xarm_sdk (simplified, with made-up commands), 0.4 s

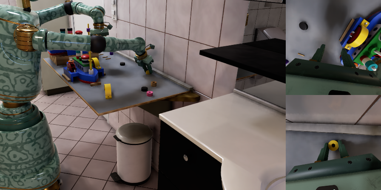R 785 -149 791, 44 19 -88, 41 -91 0, 30. L 540 49 912, 2 -6 -100, -92 -39 0, 53. Base. Camera 100 -1590 1331, 38 83 -40, 91 -40 2
right.set_servo_cartesian([784.5, -149.1, 790.8, 179.7, -28.9, 24.3])
right.set_gripper_position(233)
left.set_servo_cartesian([540.3, 48.9, 912.3, 179.8, -3.5, -66.8])
left.set_gripper_position(411)
base.move(0.0, 0.0, 0.0)

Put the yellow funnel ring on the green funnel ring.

right.set_servo_cartesian([748.8, -137.4, 824.6, 179.7, -28.9, 31.4])
right.set_gripper_position(219)
left.set_servo_cartesian([633.8, 66.3, 863.1, 179.9, -6.1, -57.1])
base.move(0.1, 0.1, 0.0)
